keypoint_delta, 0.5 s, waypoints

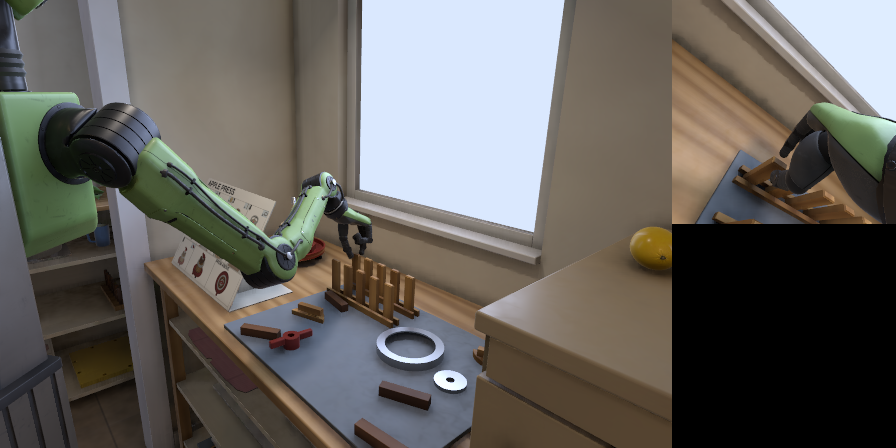R 54 413 1126, 11 99 -5, 80 -5 59, 10, tips 15 29 124, 15 65 125, 6 43 74, -10 40 66. Camera 529, 0 28 96, 100 0 0

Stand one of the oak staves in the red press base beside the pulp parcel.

R501506500504500504494501495t500506498i500495498m500500499r500500499
